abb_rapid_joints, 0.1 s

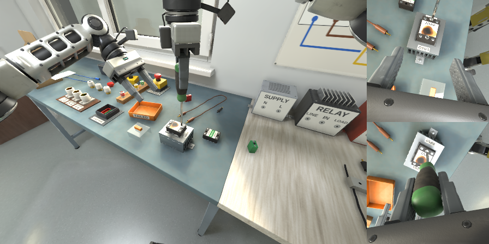R joints 117 1 -92 67 -65 99 -40, 442 47 251, 0 0 -100, -95 -30 0, 29. L joints 87 43 -71 72 124 -96 -74, 489 167 184, -23 -63 -74, -94 34 0, 64. Torso joints 378. Base. Head 6 42. Camera 123 9 397, 74 8 -67, 11 -99 0
T_ROB_R: MoveAbsJ [116.8,1.0,-91.8,66.6,-64.5,99.1,-39.9], vmax, fine, tool0;
T_ROB_R: g_MoveTo 28.9;
T_ROB_L: MoveAbsJ [86.8,43.0,-70.9,72.3,124.4,-96.0,-73.8], vmax, fine, tool0;
T_ROB_L: g_MoveTo 63.9;
Set_torso [377.6];
Set_base [0.0,0.0,0.0];
Set_head [6.2,42.0];

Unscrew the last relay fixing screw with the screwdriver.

T_ROB_R: MoveAbsJ [119.1,0.8,-95.2,66.8,-61.2,97.1,-11.3], vmax, fine, tool0;
T_ROB_R: g_MoveTo 18.9;
